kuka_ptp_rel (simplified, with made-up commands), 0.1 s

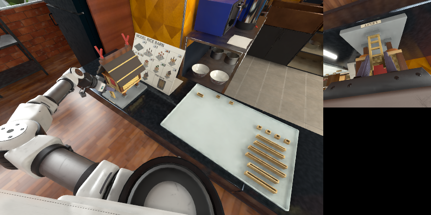R joints -84 94 105 72 50 51 -124, 767 404 108, 54 -29 -79, 47 88 0, 35. Torso joints 664. Base. Head 8 52. Camera 244 10 649, 61 9 -79, 14 -99 0

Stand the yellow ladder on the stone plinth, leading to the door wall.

PTP_REL {A1 -0.03, A2 0.02, A3 0.00, A4 0.05, A5 0.00, A6 -0.02, A7 -0.01}
GRIP(53.3)
